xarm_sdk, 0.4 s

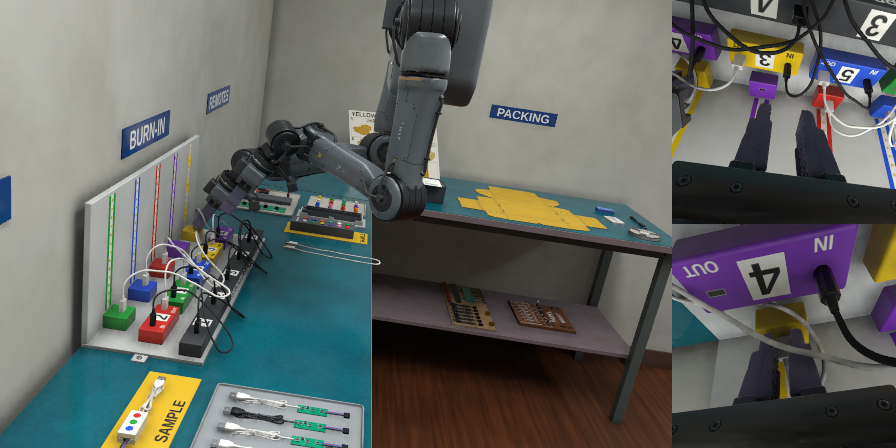R 518 -83 52, 52 0 -86, 0 100 0, 15. L 416 83 157, 52 -1 -86, 0 100 0, 27. Base. Camera 153 1532 605, 0 -95 -30, -99 -5 14
right.set_servo_cartesian([518.3, -82.5, 51.8, -179.9, 31.2, 180.0])
right.set_gripper_position(133)
left.set_servo_cartesian([416.4, 83.4, 156.9, -179.8, 31.0, 179.8])
left.set_gripper_position(241)
base.move(0.0, 0.0, 0.0)

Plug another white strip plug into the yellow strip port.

right.set_servo_cartesian([514.8, -84.3, 43.0, -179.8, 30.2, 180.1])
right.set_gripper_position(0)
left.set_servo_cartesian([414.6, 83.4, 156.1, -179.8, 31.0, 179.9])
base.move(0.1, -0.1, 0.0)
